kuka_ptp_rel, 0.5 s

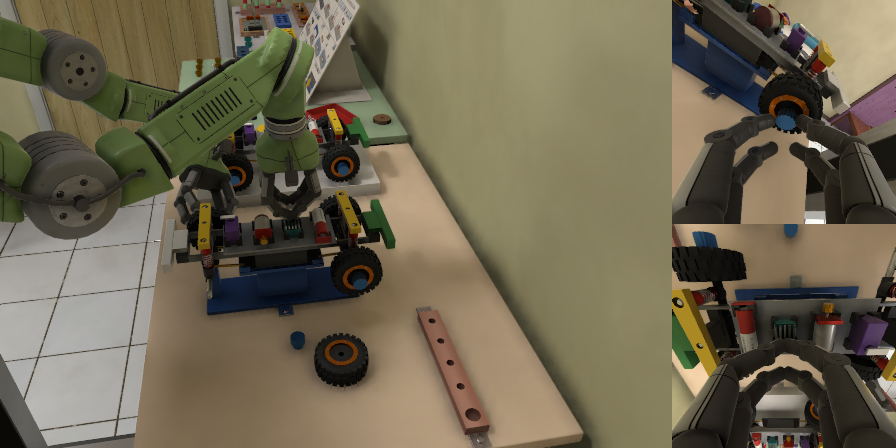R joints -32 9 36 62 53 -128 -101, 487 93 164, 2 16 -99, -100 0 -2, 0, tips 18 -4 144, 18 5 145, -18 5 145, -18 -4 145. L joints 40 -17 64 14 102 -141 44, 340 192 79, -2 -92 -40, -83 -21 52, 22, tips 18 20 147, 18 -17 146, -18 -14 147, -18 15 146. Torso joints 823. Base. Camera 431 -670 670, 14 80 -58, 99 -17 0

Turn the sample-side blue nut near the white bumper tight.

L: PTP_REL {A1 1.84, A2 -3.15, A3 -4.56, A4 10.73, A5 2.38, A6 1.40, A7 -24.16}
L: GRIP(3.3)
L: SET_thumb({thumb_x -0.2, thumb_y -12.1, thumb_z -3.5})
L: SET_index({index_x 0.0, index_y 9.9, index_z -5.0})
L: SET_middle({middle_x 0.0, middle_y 12.9, middle_z -5.6})
L: SET_ring({ring_x 0.0, ring_y -12.5, ring_z -5.1})
